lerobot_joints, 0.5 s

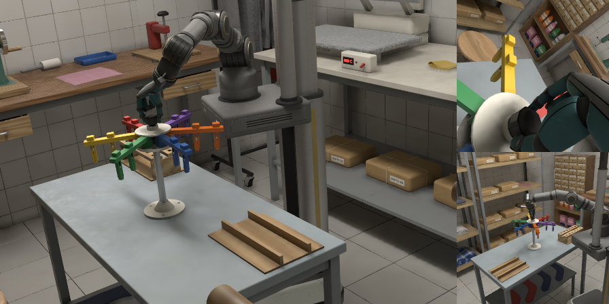R joints -58 53 -1 45 -35 93 107, 435 384 278, 1 0 -100, 67 -75 1, 22, tips 11 16 104, 13 62 106, 6 38 53. Torso joints 581. Base. Camera 685 2015 775, -25 -90 -35, -95 30 -9
{"j1.pos": -57.5, "j2.pos": 52.7, "j3.pos": -1.2, "j4.pos": 44.9, "j5.pos": -34.9, "j6.pos": 92.6, "j7.pos": 106.6, "grip.pos": 27, "thumb_x.pos": 10.6, "thumb_y.pos": 15.7, "thumb_z.pos": 104.4, "index_x.pos": 12.6, "index_y.pos": 61.7, "index_z.pos": 105.8, "middle_x.pos": 5.5, "middle_y.pos": 38.3, "middle_z.pos": 52.6, "t1.pos": 580.7, "forward.pos": 0.0, "left.pos": 0.0, "turn_left.pos": 0.0}

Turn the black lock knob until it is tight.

{"j1.pos": -43.2, "j2.pos": 26.3, "j3.pos": 11.2, "j4.pos": 88.0, "j5.pos": -41.7, "j6.pos": 43.5, "j7.pos": 64.8, "grip.pos": 35, "thumb_x.pos": 12.0, "thumb_y.pos": 11.0, "thumb_z.pos": 104.3, "index_x.pos": 13.1, "index_y.pos": 67.5, "index_z.pos": 105.7, "middle_x.pos": 5.5, "middle_y.pos": 36.1, "middle_z.pos": 58.7, "t1.pos": 581.3, "forward.pos": 0.0, "left.pos": -0.1, "turn_left.pos": 0.0}
